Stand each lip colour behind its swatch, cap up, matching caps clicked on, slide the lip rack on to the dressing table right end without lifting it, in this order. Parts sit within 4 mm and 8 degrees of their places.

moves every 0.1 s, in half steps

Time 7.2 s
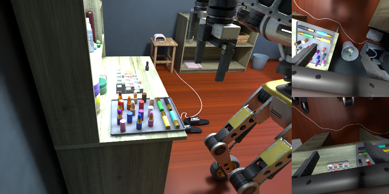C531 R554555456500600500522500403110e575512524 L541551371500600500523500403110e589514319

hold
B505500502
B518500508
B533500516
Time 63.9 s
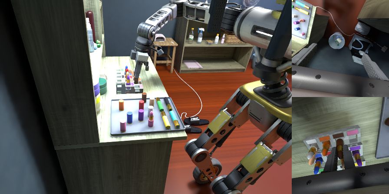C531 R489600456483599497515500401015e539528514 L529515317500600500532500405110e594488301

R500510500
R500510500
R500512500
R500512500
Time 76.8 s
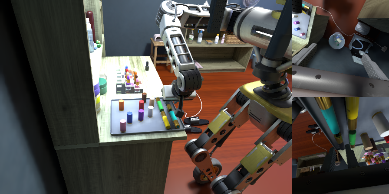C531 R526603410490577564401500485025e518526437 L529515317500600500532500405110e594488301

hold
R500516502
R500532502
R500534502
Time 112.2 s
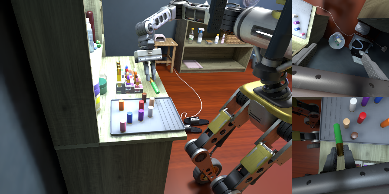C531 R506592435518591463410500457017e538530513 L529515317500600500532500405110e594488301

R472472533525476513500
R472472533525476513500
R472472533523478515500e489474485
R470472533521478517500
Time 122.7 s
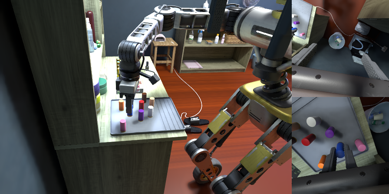C531 R486598389500600500489500401019e515530454 L529515317500600500532500405110e594488301

R490446584
R489462598
R489468604
R489468604
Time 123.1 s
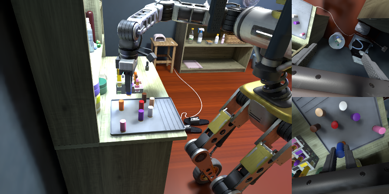C531 R483589410500600500489500401019e516525474 L529515317500600500532500405110e594488301

R489468602
R489470602
R489468604e533484574
R489468604
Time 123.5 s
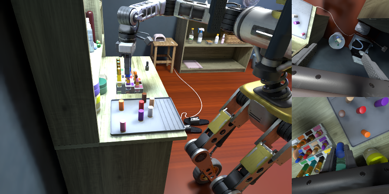C531 R481581433500600500489500401019e523522492 L529515317500600500532500405110e594488301

R489468602
R489470602
R489470604
R487470602
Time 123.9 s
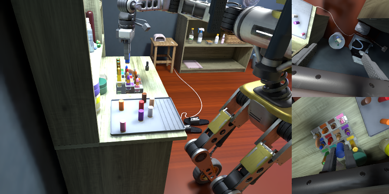C531 R478574455500600500489500401019e531522505 L529515317500600500532500405110e594488301

R489488596
R490510584
R494538552
R499560518
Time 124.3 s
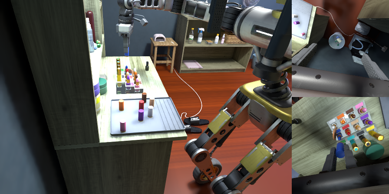C531 R477576473500600500489500401019e537524512 L529515317500600500532500405110e594488301

R500560502
R500544500
R500522498
hold
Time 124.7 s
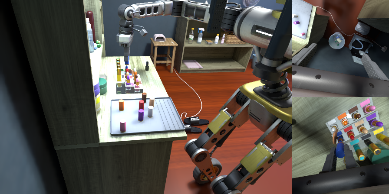C531 R477586473500600500489500401019e537527512 L529515317500600500532500405110e594488301

hold
hold
R498510500e496494496
R498522500
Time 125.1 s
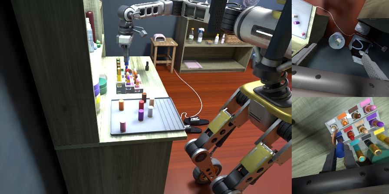C531 R476587473500600500489500401019e537526512 L529515317500600500532500405110e594488301

R500528500
R500532500
R500532500
R500532500
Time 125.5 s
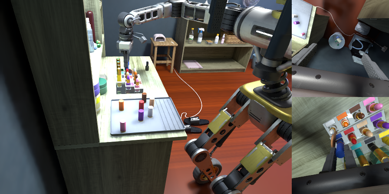C531 R476594473500600500489500401019e536528511 L529515317500600500532500405110e594488301

R500536500
R500538500
R502532500
R504528502
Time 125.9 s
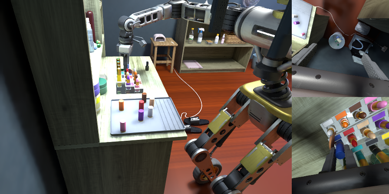C531 R476598472499600500489500401020e536529511 L530515317499600500532500405110e594488301

R504512502
R504500502
R502498502
hold
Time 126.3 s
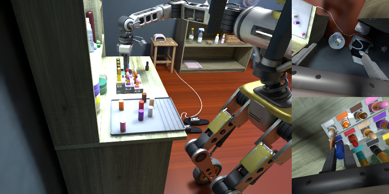C531 R476598473500600500489500401019e536529511 L529515317500600500532500405110e594488301

hold
hold
R500500500500500500510
R500500500500500500509
hold
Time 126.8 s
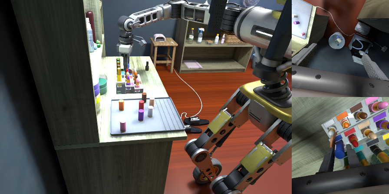C531 R476597473500600500489500401028e536529511 L529515317500600500532500405110e594488301

hold
R500496500
R500474500
R500450498
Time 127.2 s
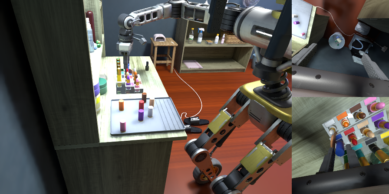C531 R476594473500600500489500401028e536529511 L529515317500600500532500405110e594488301

R502428494
R505420486
R514450455
R524490421e479490477
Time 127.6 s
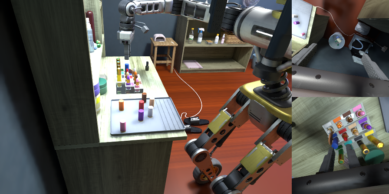C531 R479581466500600500489500401028e536525511 L529515317500600500532500405110e594488301

R528516405e473490469
R529526403
R528530405
R528532405
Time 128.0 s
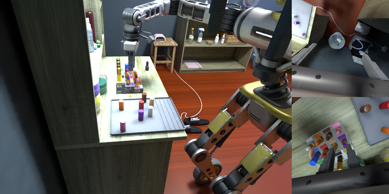C531 R485587445500600500489500401028e529524503 L529515317500600500532500405110e594488301

R528532405
R528530405
R528530405
R530530405
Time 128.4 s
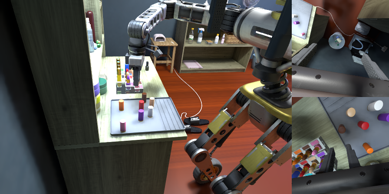C531 R491593426500600500489500401028e522526490 L529515317500600500532500405110e594488301

R528528411
R524526421e479504437
R517518441
R512512461
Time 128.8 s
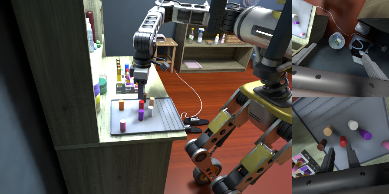C531 R496598408500600501489501401028e517528476 L529515317500600500532500405110e594488301

R505506480
hold
hold
R500520502
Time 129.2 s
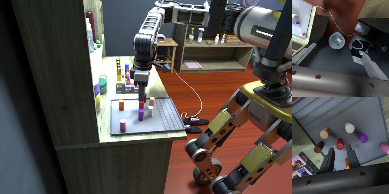C531 R496599406500600500489500401028e516528474 L529515317500600500532500405110e594488301

R500538500
R498540500
R498532500
R500520502
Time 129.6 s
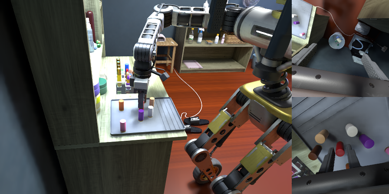C531 R496607407500600500489500401028e516532473 L529515317500600500532500405110e594488301

R500508502
R500502500
hold
R500500500500500500481
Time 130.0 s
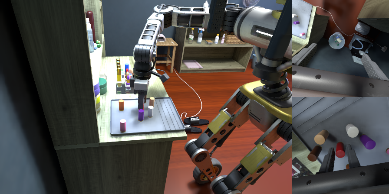C531 R496608407500600500489500401026e516533473 L529515317500600500532500405110e594488301

R500500500
hold
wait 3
R500474500
R498448506
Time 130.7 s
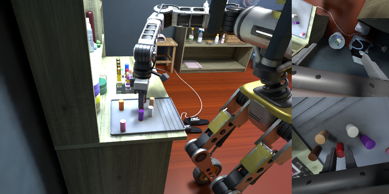C531 R496606407500600500489500401019e516532473 L529515317500600500532500405110e594488301

R491432526500506500500
R484430549500514500500
R477438573500520500500
R474450589500524498500
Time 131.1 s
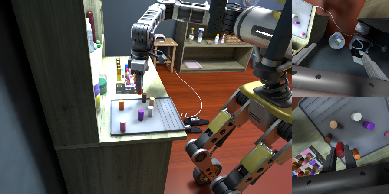C531 R493591417500600500479500402019e519526483 L529515317500600500532500405110e594488301

R472456593500524498500
R470458593500524500500
R470458593502524500500e532482554
R470456593502524500500
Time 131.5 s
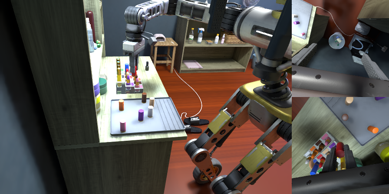C531 R486581437500600499462500408019e526522498 L529515317500600500532500405110e594488301

R470456593500524500500
R470460591500524500500
R472478587502524500500
R474500577502520500500
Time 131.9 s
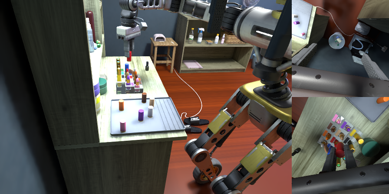C531 R480574457500600500445500416019e532522507 L529515317500600500532500405110e594488301

R484532547500512500500
R493558518
R500556504
R502542500
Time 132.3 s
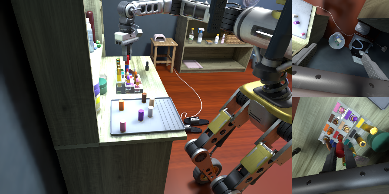C531 R478583464500600500441500419019e534525509 L529515317500600500532500405110e594488301

R500522498
hold
hold
hold
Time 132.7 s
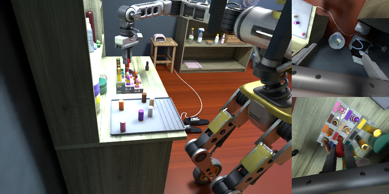C531 R478586464500600500441500419019e534526509 L529515317500600500532500405110e594488301

R500510500
R500522500
R498530500e496500496
R500532500
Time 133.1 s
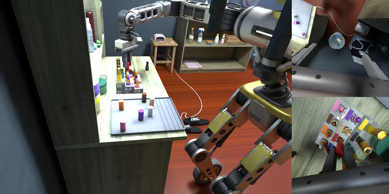C531 R478590464500600500441500419019e533527508 L529515317500600500532500405110e594488301

R500530500
R500532502
R500536500
R500536500
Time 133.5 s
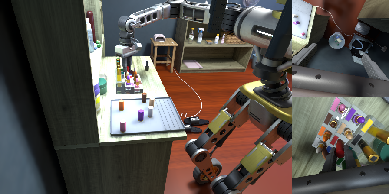C531 R478596464500600500441500419019e533528508 L530515317499600500532500405110e594488301

R500532500
R502530502
R502512502
R502500502
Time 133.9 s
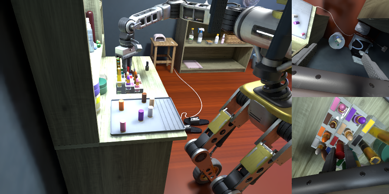C531 R478598464500600500441500419019e533529508 L530516317499600500532500405110e594488301

R502498500
R500498500
hold
hold
R500498500500500500510
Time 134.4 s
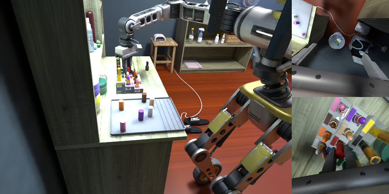C531 R478597464500600500441500419019e533529508 L529515317500600500532500405110e594488301

R500498500500500500509
hold
hold
R500496500
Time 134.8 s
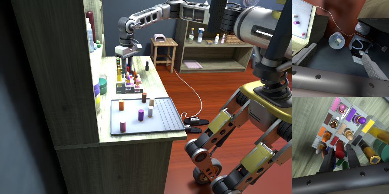C531 R478597464500600500441500419028e533529508 L529515317500600500532500405110e594488301

R500476500
R502450498
R507430488
R515426473
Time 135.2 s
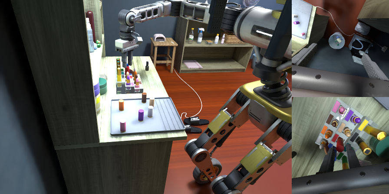C531 R478587463500600499441500419028e534526509 L529515317500600500532500405110e594488301

R531458445
R546498422e485492481
R552518410e477492471
R552520410
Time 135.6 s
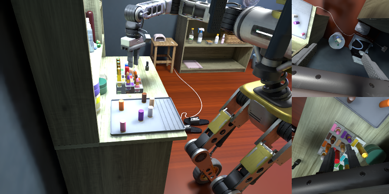C531 R487584447500600500441500419028e531523505 L529515317500600500532500405110e594488301

R552522410
R552522410
R552522410
R552524412
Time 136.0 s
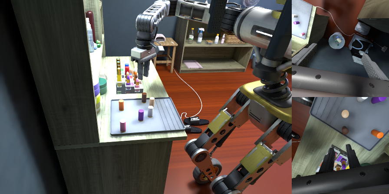C531 R499588427500600500441500419028e524524495 L529515317500600500532500405110e594488301

R546532420
R537538434e477506445
R522540461e486508463
R509534484
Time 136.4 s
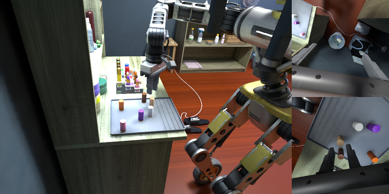C531 R507596413500600500441500419028e519526483 L529516316500600500532500405110e594488301

R502522496
R500506500500500500500
hold
hold
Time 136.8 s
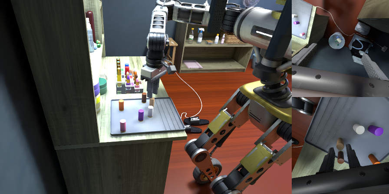C531 R507599413500600500441500419028e518527482 L529515317500600500532500405110e594488301

R500520500
R500538502
R500540502
R500532500
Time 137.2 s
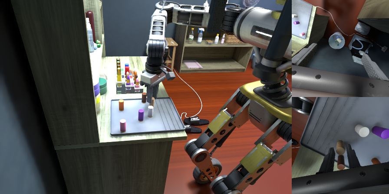C531 R507605413500600500441500419028e518530482 L529515317500600500532500405110e594488301

R500520500
R500508500
hold
hold
R500500500500500500481
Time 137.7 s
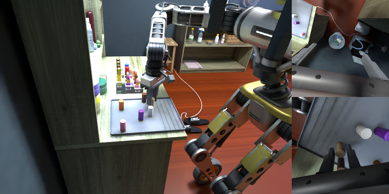C531 R507608413500600500441500419028e518532481 L529515317500600500532500405110e594488301

hold
hold
hold
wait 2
R500476500
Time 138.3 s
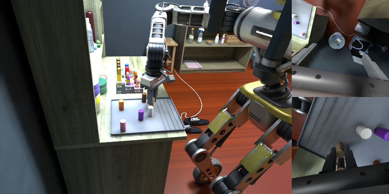C531 R507608413500600500441500419019e518532481 L529515317500600500532500405110e594488301

R500448500
R498426504
R493418512
R476428535
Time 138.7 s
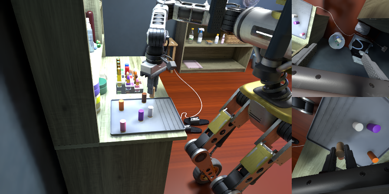C531 R506593414500600500441500419019e519526484 L529515317500600500532500405110e594488301

R459446560
R448462576
R444470581e528488551
R442476581
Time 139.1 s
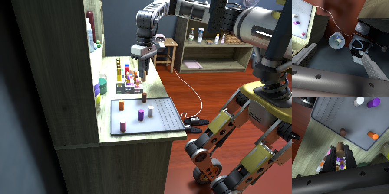C531 R496583430500600500441500419019e525522496 L529515317500600500532500405110e594488301

R442476581
R444476583
R446480580
R455502566
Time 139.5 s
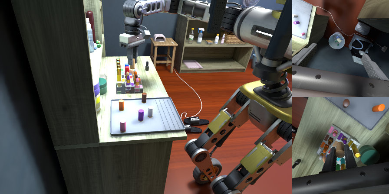C531 R484578448501600499441500419019e530522503 L529515317500600500532500405110e594488301

R466528548
R481538525
R496534508
R500520500
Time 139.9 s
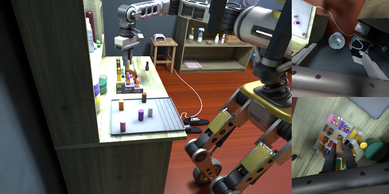C531 R479585454500600500441500419019e530525505 L529515317500600500532500405110e594488301

hold
hold
hold
R500510500
R500522500
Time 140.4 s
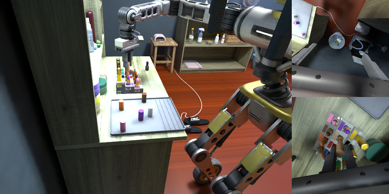C531 R479587454500600500441500419019e530526505 L529515317500600500532500405110e594488301

R500530500
R500532500
R500532500e498504498
R500532500e498504498
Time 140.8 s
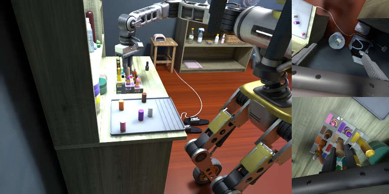C531 R479593454500600500441500419019e530527504 L529515317500600500532500405110e594488301

R500536500e496510496
R500536500e498508496
R500532500e498508498
hold
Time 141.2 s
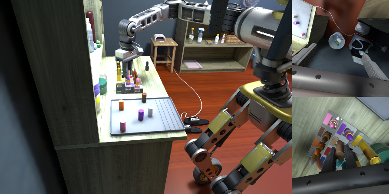C531 R479598454500600500441500419020e529528503 L530516316499600500532500405110e594488301

R502508502
R502498502
R500496502
hold
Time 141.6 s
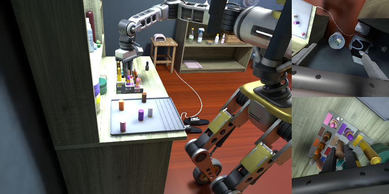C531 R479598454500600500441500419019e530528504 L529516317500600500532500405110e594488301

R500496500
hold
hold
hold
R500500500500500500510
